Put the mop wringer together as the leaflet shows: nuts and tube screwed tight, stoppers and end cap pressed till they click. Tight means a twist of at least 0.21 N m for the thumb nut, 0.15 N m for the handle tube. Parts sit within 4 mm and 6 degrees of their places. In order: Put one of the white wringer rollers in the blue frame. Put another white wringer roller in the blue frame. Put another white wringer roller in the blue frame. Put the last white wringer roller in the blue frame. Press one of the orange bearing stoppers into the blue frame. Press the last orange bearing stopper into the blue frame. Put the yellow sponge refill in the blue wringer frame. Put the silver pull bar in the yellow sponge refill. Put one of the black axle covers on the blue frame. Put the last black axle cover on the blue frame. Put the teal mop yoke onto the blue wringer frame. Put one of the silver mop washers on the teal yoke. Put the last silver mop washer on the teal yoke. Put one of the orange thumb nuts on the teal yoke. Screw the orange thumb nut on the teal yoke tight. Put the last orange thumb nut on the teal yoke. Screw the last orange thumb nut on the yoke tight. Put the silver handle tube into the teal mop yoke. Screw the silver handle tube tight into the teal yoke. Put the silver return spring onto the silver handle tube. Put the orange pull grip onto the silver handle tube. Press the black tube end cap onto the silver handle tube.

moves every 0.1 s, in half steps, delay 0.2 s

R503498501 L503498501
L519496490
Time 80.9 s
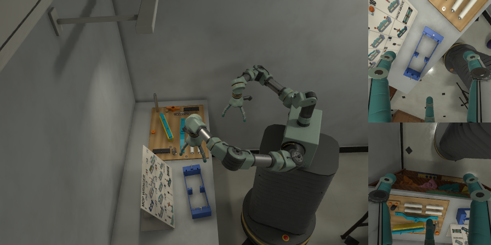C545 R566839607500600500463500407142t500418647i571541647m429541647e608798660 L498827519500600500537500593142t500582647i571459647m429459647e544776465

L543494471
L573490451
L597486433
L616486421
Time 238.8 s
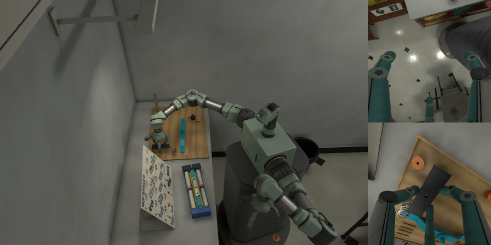C545 R438884583500600500498500600046t500468646i526515646m474515646e498811619 L569820418500600500469500595142t500582647i571459647m429459647e621791381

hold
R504492499t500509497m505494498
R510468493t500510497i495494498m505493498
R521440484500498500500t500511497i494493498
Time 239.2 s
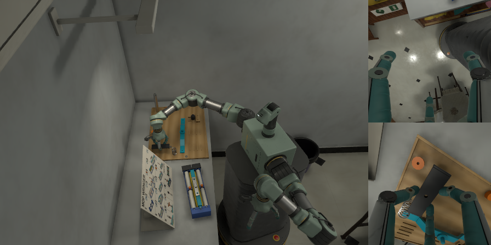C545 R438884583500600500498500600044t500468646i524515645m476515645e498811619 L569820418500600500469500595142t500582647i571459647m429459647e621791381

R545422463m505492498
R571420441500496500500t500510497
R591432423i496493498m504493498
R601444414500496500500t500509498i497494499m503494499
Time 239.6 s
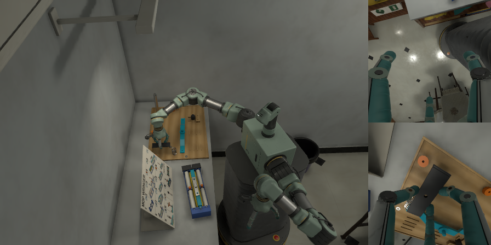C545 R442875579500600500498500600043t500468646i524515646m476515646e500805621 L569820418500600500469500595142t500582647i571459647m429459647e621791381

R605454409500496500500t500508498i499494499m502495499
R607460405502494499500i499495499m501495499
R607464400t500507498i500496499m500496499
R605470397499494498500t500506498m499497499
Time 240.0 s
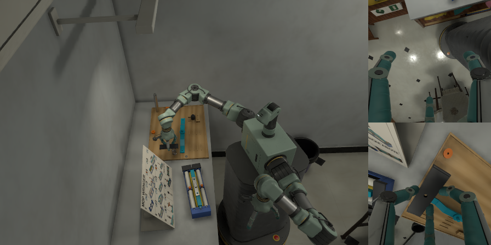C545 R457867567499600500496500600044t500467647i524515646m476515646e501802622 L570820418500600500469500595142t500582647i571459647m429459647e621791381

R600474393499494498500i501497500m499497500
R595480389499494498500t500507498i499496499m501496499
R588486384t500511497i496493498m504493498
R582492378499494498500t500512496i494492497m505492497
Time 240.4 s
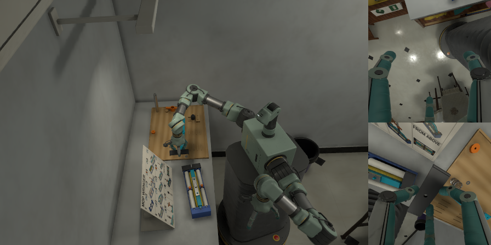C545 R474861549499600500492500600045t500467647i525515646m475515646e497799615 L569820418500600500469500595142t500582647i571459647m429459647e621791381

R575498374i495493498m505493498
R565504370500494500500t500510497i496493498m503493498
R556512367500494500500i497493498
R549518364i498494499m502494499
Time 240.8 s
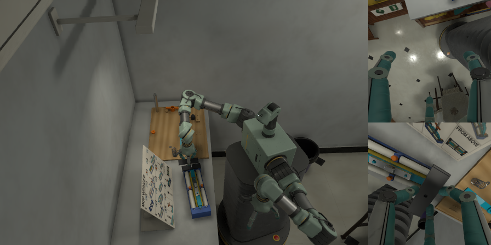C545 R489860525500600501489499599043t500467646i524515646m476515645e489797592 L569820418500600500469500595142t500582647i571459647m429459647e621791381

R541522363497496499500t500509497
R534526363497496499500
R528532364498494501500m501494499
R524534366
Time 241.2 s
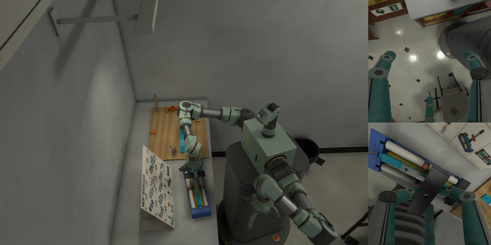C545 R496863505500600501486499599044t500467646i525515646m475515646e486799574 L569820418500600500469500595142t500582647i571459647m429459647e621791381

R522534377498496501500
R519534394
R515534418
R511534440
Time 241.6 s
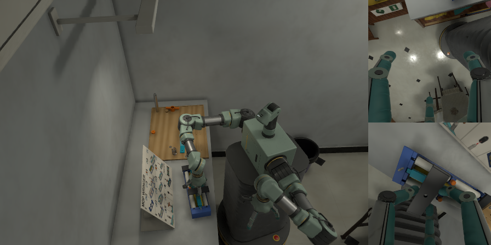C545 R500869482500600501484499599044t500467646i524515646m475514646e488802550 L569820418500600500469500595142t500582647i571459647m429459647e621790381

R507524467
hold
hold
hold
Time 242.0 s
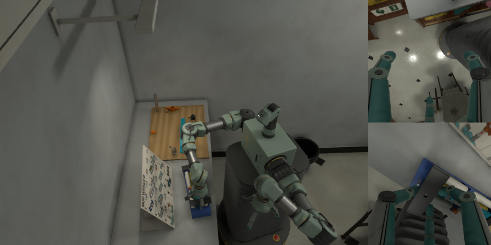C545 R502875469500600501483499599044t500467646i524515646m475514646e491807538 L570820418500600500469500595142t500582647i571459647m429459647e621790381

hold
hold
hold
R501498504
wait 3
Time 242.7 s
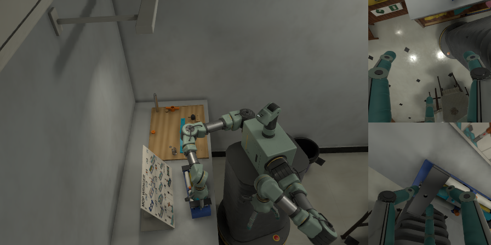C545 R502875469500600500483500599044t500467646i524515646m475514646e491807538 L570820418500600500469500595142t500582647i571459647m429459647e621790381

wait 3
R501498490
R503500479
R502506474500498500500
R503510479
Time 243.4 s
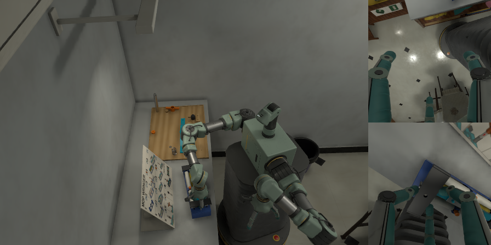C545 R502875468500600500483500599044t500467646i524515646m475514646e491807538 L570820418500600500469500595142t500582647i571459647m429459647e621790381

R501512487
R502510496
R502508499
R501508502
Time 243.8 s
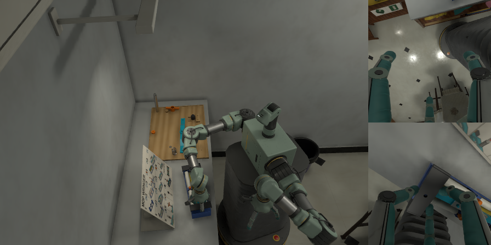C545 R502878465500600501482499598044t500467646i524515646m475514646e493809534 L570820418500600500469500595142t500582647i571459647m429459647e621790381

hold
hold
hold
hold
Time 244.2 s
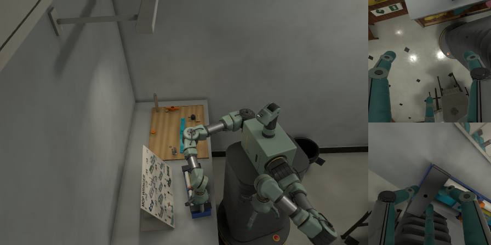C545 R502879464500600500482500598044t500467646i524515646m475514646e493810533 L570820418500600500469500595142t500582647i571459647m429459647e621790381

R502504503
R502510503
R502518503
R501522502
R501522502
R501520502
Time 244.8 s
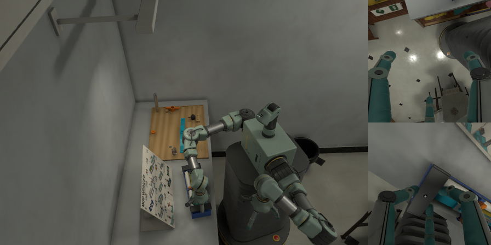C545 R502881464500600500482500598044t500467646i524515646m475514646e493812533 L570820418500600500469500595142t500582647i571459647m429459647e621790381

hold
hold
hold
Rt500508498i498495499m502495499
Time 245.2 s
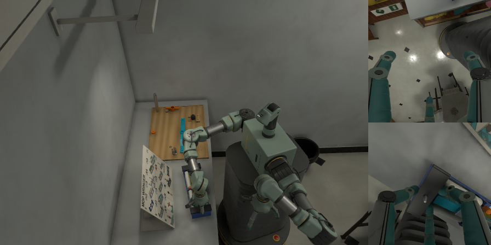C545 R502885464500600500482499598044t500467646i524515646m475514646e493814533 L570820418500600500469500595142t500582647i571459647m429459647e621790381

R502496503t500503500i500498500m501498500
R502494503t500499500i501500500m499500500
R502488503t500498500i502501500m498501500
R501478502t500497500i503502500m497502500
R501464504t500496500i504502500m496502500
